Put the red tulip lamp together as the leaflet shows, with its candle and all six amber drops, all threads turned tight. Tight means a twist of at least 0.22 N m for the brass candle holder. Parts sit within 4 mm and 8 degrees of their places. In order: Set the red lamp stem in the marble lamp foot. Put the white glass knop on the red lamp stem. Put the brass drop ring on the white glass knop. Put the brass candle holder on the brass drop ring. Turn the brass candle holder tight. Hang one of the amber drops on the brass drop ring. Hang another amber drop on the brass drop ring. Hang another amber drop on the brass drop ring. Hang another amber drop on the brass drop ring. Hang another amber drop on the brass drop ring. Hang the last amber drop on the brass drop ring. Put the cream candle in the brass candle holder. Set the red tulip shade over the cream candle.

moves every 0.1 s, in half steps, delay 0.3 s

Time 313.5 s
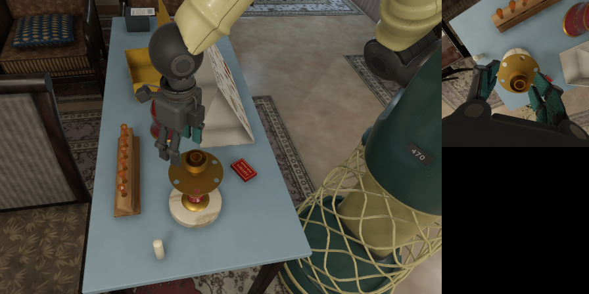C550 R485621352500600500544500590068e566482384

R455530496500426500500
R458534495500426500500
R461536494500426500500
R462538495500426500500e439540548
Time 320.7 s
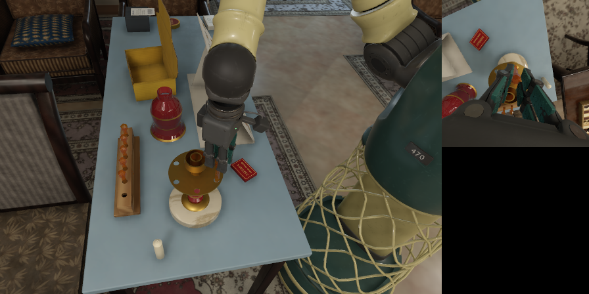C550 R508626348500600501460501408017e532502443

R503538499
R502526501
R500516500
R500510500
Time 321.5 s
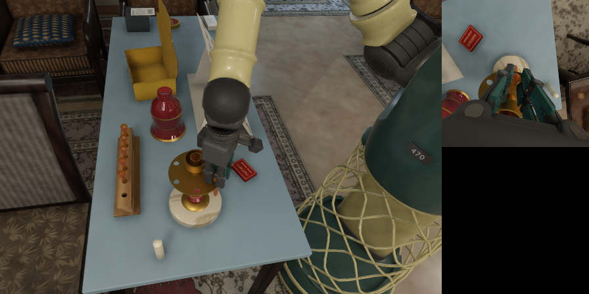C550 R508641348499600500461500408017e527505436

hold
hold
R500502500
hold
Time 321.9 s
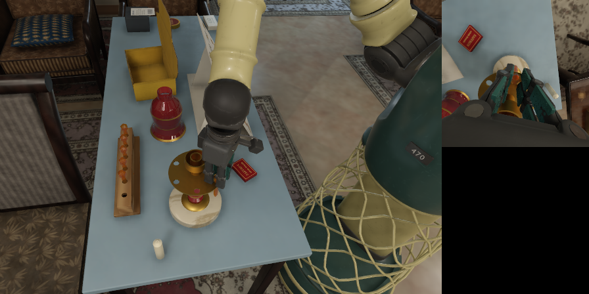C550 R508641347499600500461500408017e527505435

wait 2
R500502500500500500520
R500504500
hold
R501504498
R501502498
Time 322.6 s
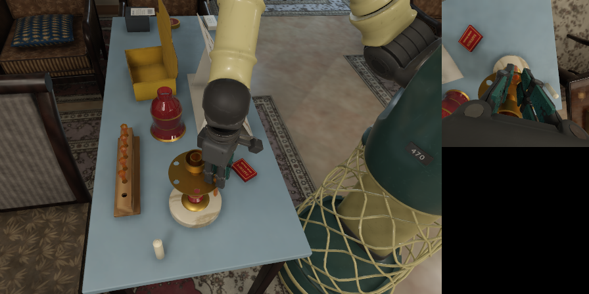C550 R508641348499600500461500408018e527505435

R503488499
R500468500
R500442500500502500500
R496424500500506500500
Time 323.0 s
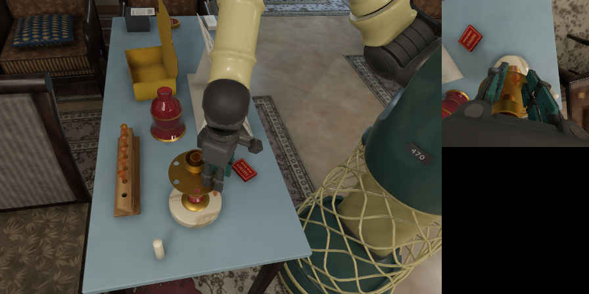C550 R508641347499600500461500408038e527505435

R470420501500516500500
R435428506500526500500e515492532
R400456509501536498500e499504515
R380488512501542498500e484514492
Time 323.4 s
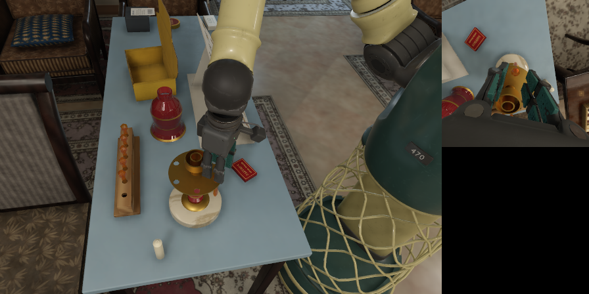C550 R508630348499600500459500409038e532502441

R377518515502546501500e475520479
R383538520501548503500
R392560525501550503500
R400576526500550500500
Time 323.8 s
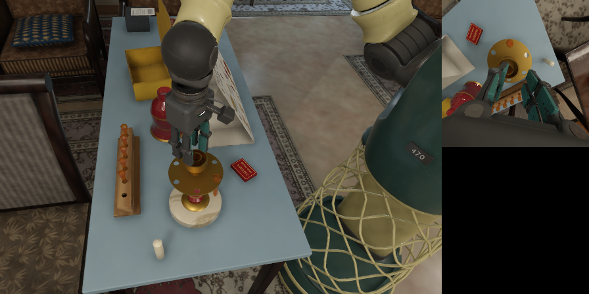C550 R489619350500600500438500421038e532502444

R406584523499546502500
R412584521501542503500
R424576518501536503500
R437568516501528503500
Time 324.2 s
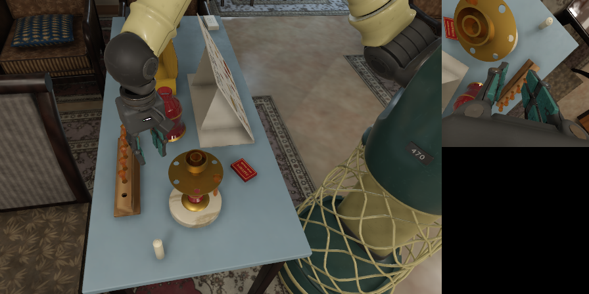C550 R465629355501600500414501449038e523509437

R454558511501518503500
R472546506499512502500e480528490
R487528503499508502500e489516499
R497512501
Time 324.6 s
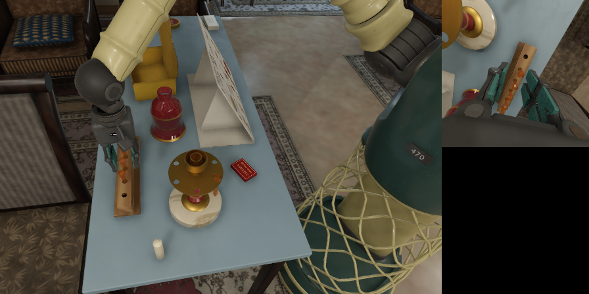C550 R449645359501600500404501473038e515519430

hold
hold
R503512499
R504524500
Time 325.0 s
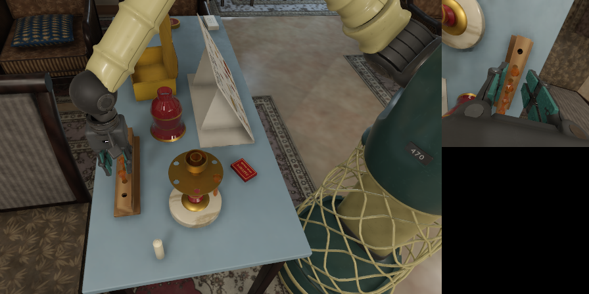C550 R444651360501600500402501479038e512523428

R502532501
R500532500
R501526498
R503520499
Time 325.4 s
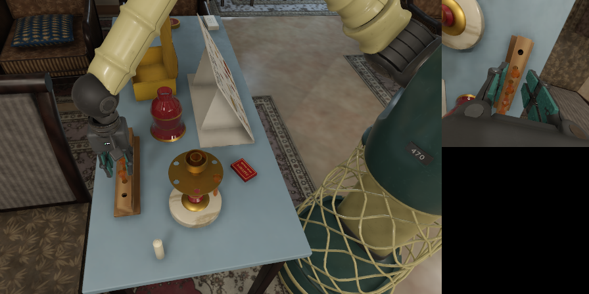C550 R445654360500600500402500479038e511524427

hold
R500504500
hold
hold
